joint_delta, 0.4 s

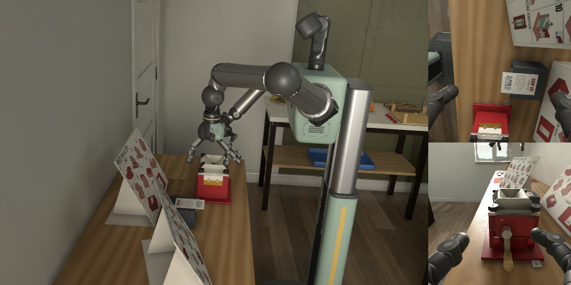R joints 64 77 -116 84 16 81 139, 396 -326 167, -2 100 -7, 100 2 8, 69, tips 0 -44 145, 23 103 129, 0 43 147, -23 102 129. L joints 135 55 -126 123 -78 22 -28, 440 296 306, -1 0 -100, 100 1 -1, 106, tips 0 69 145, 23 -103 129, 0 -54 146, -23 -104 128. Torso joints 814. Base. Camera 404 1720 909, 2 -94 -35, -100 -4 6

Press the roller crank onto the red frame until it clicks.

done
